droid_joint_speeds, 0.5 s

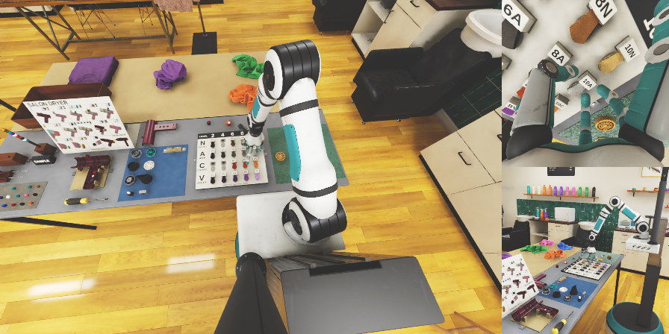R joints -13 45 112 4 20 106, 530 113 839, 4 3 -100, -11 -99 -3, 43, tips 0 -31 147, 111 -36 130, 17 23 146, -17 23 146, -111 -36 130. Torso joints 763. Base. Camera 4 182 1687, 42 -4 -90, -10 -100 0

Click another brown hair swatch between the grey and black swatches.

[0.24, -0.13, -0.06, -0.01, 0.23, -0.72, 0.73, 0.000, 0.000, 0.000, 0.000, 0.000, 0.000, 0.000, 0.000, 0.000, 0.000, 0.000, 0.000, 0.000, 0.000, 0.000, 0.000, 0.000, 0.000, 0.000]
